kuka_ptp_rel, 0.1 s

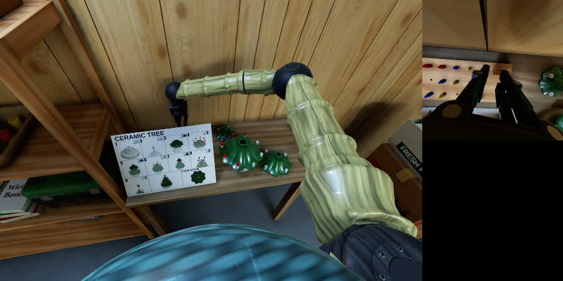R joints 87 28 72 80 79 68 -102, 891 -119 126, 18 -7 -98, -37 -93 0, 24. Torso joints 743. Base. Head -19 49. Camera 124 -25 848, 62 -21 -76, -32 -95 0

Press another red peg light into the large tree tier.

PTP_REL {A1 -0.71, A2 -0.91, A3 -0.20, A4 -1.60, A5 -0.20, A6 -1.51, A7 -3.25}
